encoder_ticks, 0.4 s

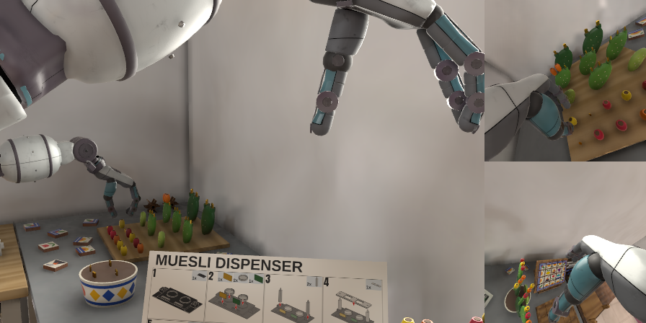R joints 71 69 -32 92 47 -91 42, 696 -651 561, 8 -6 -99, 80 -59 10, 119, tips 21 -14 152, 30 130 154, 6 130 155. L joints 10 47 12 82 49 -57 -6, 597 692 74, 1 1 -100, -99 -15 -1, 33, tips 21 -31 154, 34 -84 154, 9 -85 154. Torso joints 558. Camera 363 -1115 629, 34 92 -21, 94 -35 1
2853,2829,1690,3093,2583,1011,2526,119,21,-14,152,30,130,154,6,130,155,2167,2579,2182,2984,2601,1402,1979,33,21,-31,154,34,-84,154,9,-85,154,558

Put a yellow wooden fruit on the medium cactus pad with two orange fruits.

2853,2828,1689,3093,2582,1010,2526,119,21,-14,152,30,130,154,6,130,155,2166,2577,2180,2982,2594,1401,1986,34,21,-31,154,34,-84,154,9,-85,154,558
